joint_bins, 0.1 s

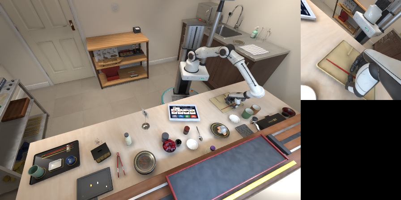R joints -35 55 67 -31 108 151, 531 323 6, 8 5 -100, -88 -47 -9, 1, tips 25 51 155, 26 83 157, 9 62 106, -14 57 94, -30 56 85. Torso joints 423. Base. Camera 1439 -412 985, -70 -3 -72, -5 100 0

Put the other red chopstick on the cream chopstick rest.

128 128 128 128 128 128 1 128 128 128 128 128 128 128 128 128 128 128 128 128 128 128 128 128 128 128
